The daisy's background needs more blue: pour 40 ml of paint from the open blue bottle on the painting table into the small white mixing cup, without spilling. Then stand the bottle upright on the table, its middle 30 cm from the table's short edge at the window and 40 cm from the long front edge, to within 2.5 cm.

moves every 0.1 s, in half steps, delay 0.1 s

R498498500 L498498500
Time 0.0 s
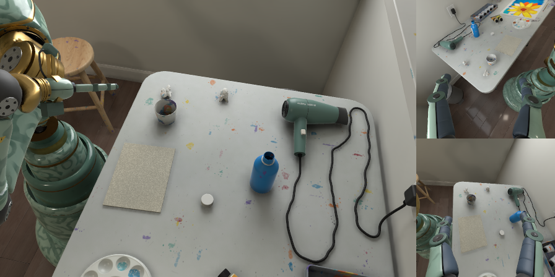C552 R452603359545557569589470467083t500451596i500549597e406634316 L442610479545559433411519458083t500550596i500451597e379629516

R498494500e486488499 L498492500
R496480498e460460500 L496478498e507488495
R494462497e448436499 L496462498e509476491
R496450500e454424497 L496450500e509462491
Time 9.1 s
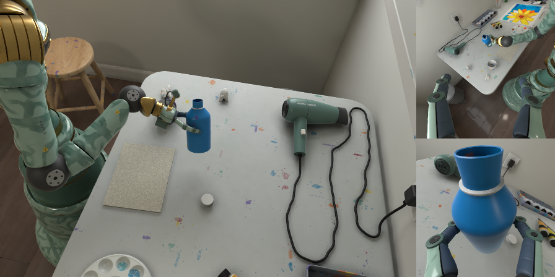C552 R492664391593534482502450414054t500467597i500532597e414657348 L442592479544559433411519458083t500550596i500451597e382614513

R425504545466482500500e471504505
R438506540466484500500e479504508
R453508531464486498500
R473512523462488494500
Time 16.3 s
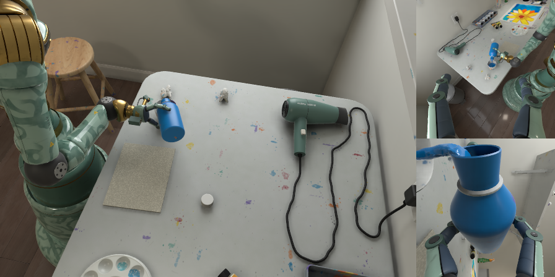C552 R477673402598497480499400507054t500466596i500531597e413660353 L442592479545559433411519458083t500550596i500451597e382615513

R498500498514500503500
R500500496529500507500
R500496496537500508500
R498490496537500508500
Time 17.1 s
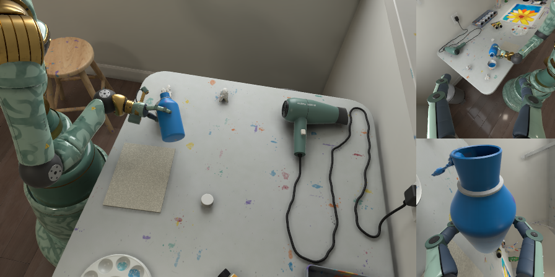C552 R477670402597515483508406466054t500466596i500531597e411659351 L442592479545559433411519458083t500550596i500451597e382614513

hold
R498496498504500500500
hold
hold
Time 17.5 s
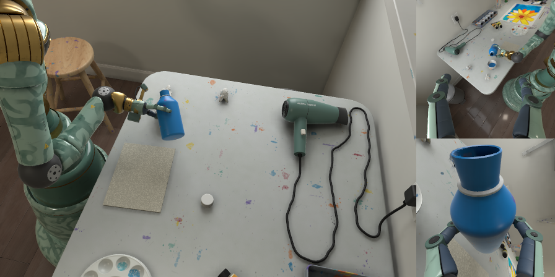C552 R477670402597516484509408462054t500466596i500531597e411659351 L442592479545559433411519458083t500550596i500451597e382614513

hold
hold
hold
hold
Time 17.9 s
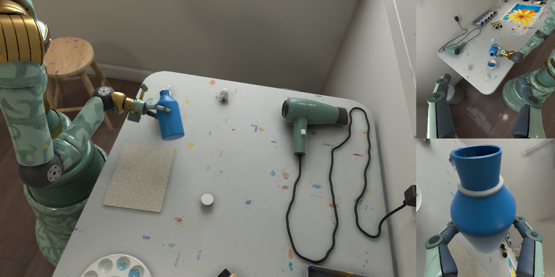C552 R477670402597516484509408462054t500466596i500531597e411659351 L442592479545559433411519458083t500550596i500451597e382614513

hold
hold
hold
hold
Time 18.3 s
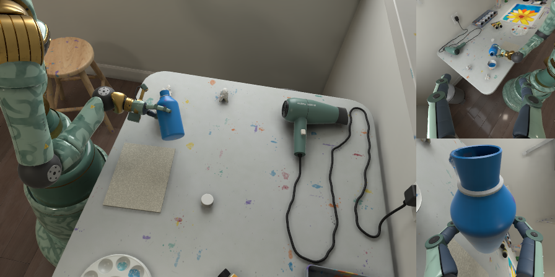C552 R477670402597516484509408462054t500466596i500531597e411659351 L442592479545559433411519458083t500550596i500451597e382614513

hold
hold
R500496496508500503500
R503492494516500504500
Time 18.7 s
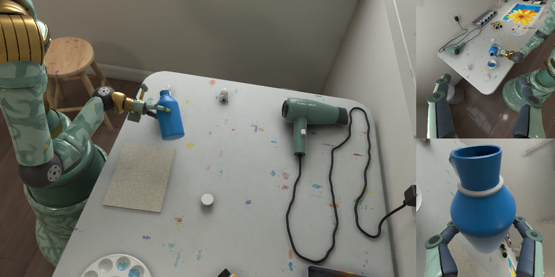C552 R477670402597517484510409460054t500466596i500531597e411658350 L442592479545559433411519458083t500550596i500451597e382614513

R507488491525500507500
R513486487533500507500
R520484484539500508500
R526484483539500508500
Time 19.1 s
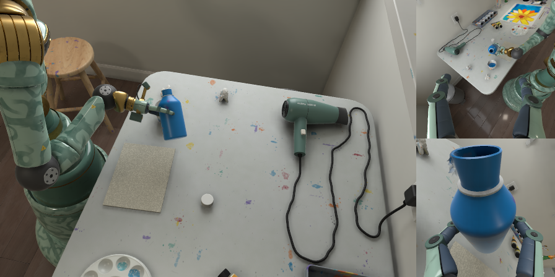C552 R480667399596526489514421440054t500466596i500531597e411657347 L442592479545559433411519458083t500550596i500451597e382614513

R534486481537502508500e522490482
R544488480537502510500
R554488479539500510500
R565490479539500508500
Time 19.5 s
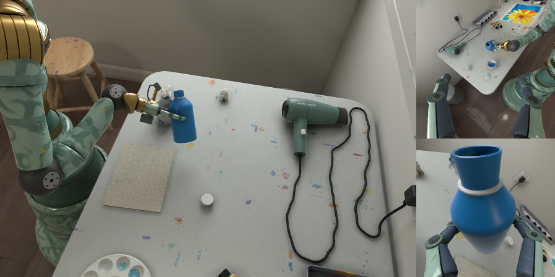C552 R489665396594535497519442420054t500466596i500531597e416655343 L442592479545559433411519458083t500550596i500451597e382615513

R577494476537500508500
R589496473537502508500e555484490
R599498472537502508500
R605502473535500508500
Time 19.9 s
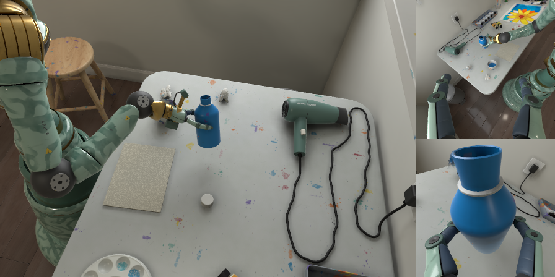C552 R508665391592540506521468408054t500466596i500531597e426652341 L442592479545559433411519458083t500550596i500451597e382614513

R607508473533500507500
R603518474533502507500
R589528477529502507500e556486518
R570538481522500504500e548490519
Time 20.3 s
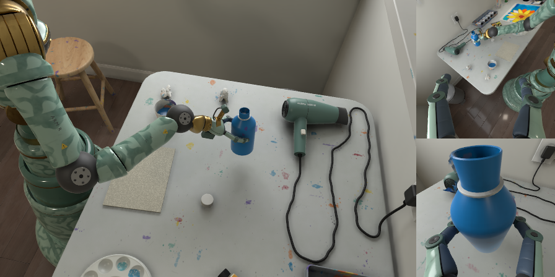C552 R530669386589542516521492403054t500466596i500531597e439649344 L442592479545559433411519458083t500550596i500451597e382614513

R544542486514500501500e530498523
R523540492508500501500e516506524
R508530497
R500520500
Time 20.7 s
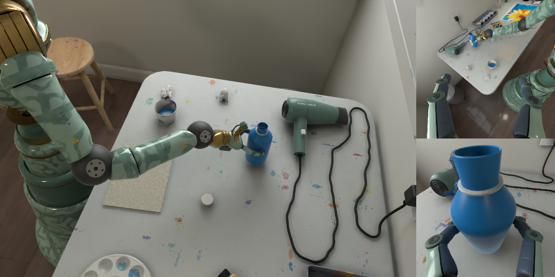C552 R538678384589542519521499402054t500466596i500531597e443649348 L442592479545559433411519458083t500550596i500451597e382615513

R498512502500500500500
R498506500
R498502500
hold
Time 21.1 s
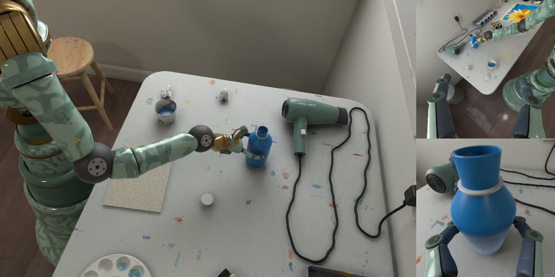C552 R538680384589542519521499402054t500466596i500531597e443650350 L442592479545559433411519458083t500550596i500451597e382615513

hold
hold
hold
R496498500t500517498i500476495
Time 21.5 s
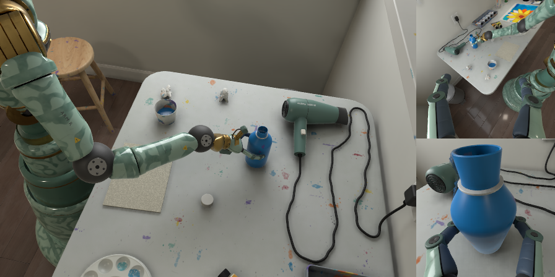C552 R538680384589542519521499402054t500466596i500531597e443650350 L442592479545559433411519458083t500550596i500451597e382615513

Rt500506500i500492500
R494498497t500499500i500501500
Rt500497500i500503500
R496498500t500495500i500504500
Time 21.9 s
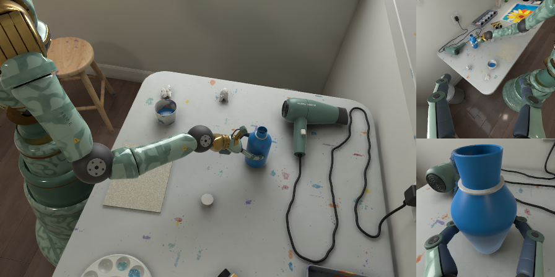C552 R537680384589542519521499402059t500464596i500534597e442650349 L442592479545559433411519458083t500550596i500451597e382615513

R494498499t500486499i500516499
R484496496t500486500i500515500
R473492493t500491500
R457484492i500503500
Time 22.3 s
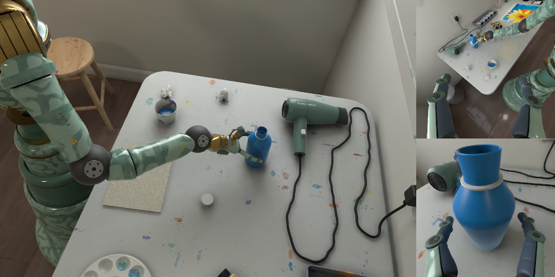C552 R534679383589542519521499402083t500450596i500549597e440650348 L442592479544559433411519458083t500550596i500451597e382615513

R443478488
R433470485
R427462484e446486456
R425456484
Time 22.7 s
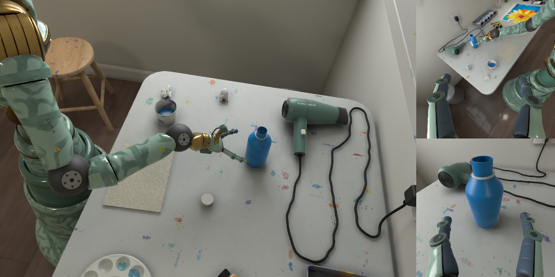C552 R521673380589542519521499402083t500450596i500549597e428649339 L442592479544559433411519458083t500550596i500451597e382614513

R429454485
R443462488
R461472492
R481484494
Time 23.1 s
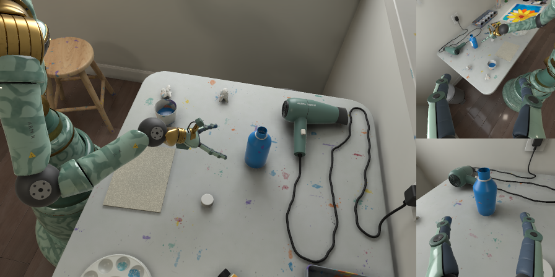C552 R509666378589542519521499402083t500450596i500549597e419646333 L442592479545559433411519458083t500550596i500451597e382614513

R492492497
hold
hold
hold
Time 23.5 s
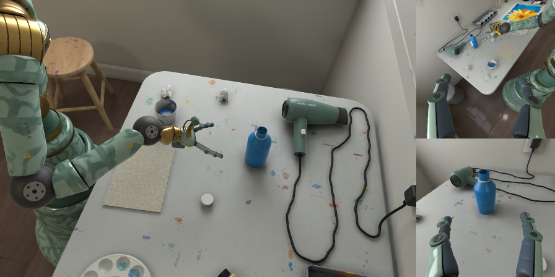C552 R508665377589542519521499402083t500450596i500549597e418646333 L442592479544559433411519458083t500550596i500451597e382614513

hold
hold
hold
hold
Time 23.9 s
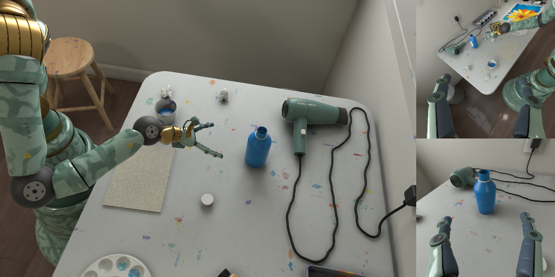C552 R508665377589542519521499402083t500450596i500549597e418646333 L442592479545559433411519458083t500550596i500451597e382614513

hold
hold
hold
hold
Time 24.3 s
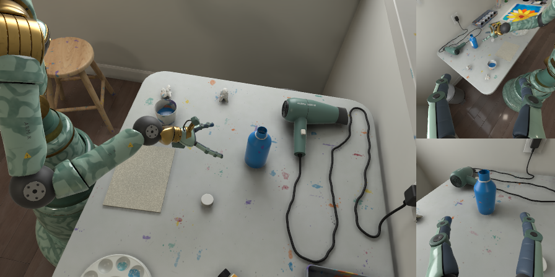C552 R508665377589542519521499402083t500450596i500549597e418646333 L442592479545559433411519458083t500550596i500451597e382614513

hold
hold
hold
hold
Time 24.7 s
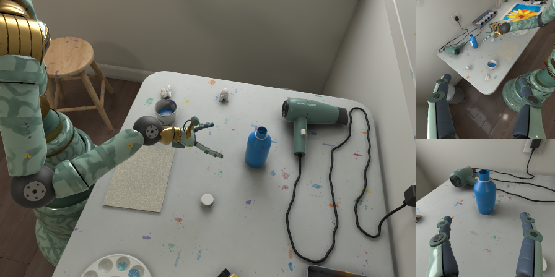C552 R508665377589542519521499402083t500450596i500549597e418646333 L442592479545559433411519458083t500550596i500451597e382614513

done
